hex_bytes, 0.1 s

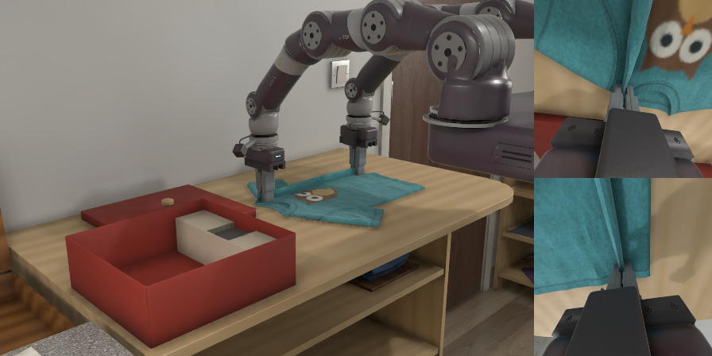R 242 442 1577, -1 100 0, -65 0 76, 7. L -12 442 1359, 1 100 0, 65 -1 -76, 8. Base. Camera 456, -1 28 96, 100 2 0

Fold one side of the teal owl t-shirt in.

800800800800800800FCE800800800800800800E9A800800800
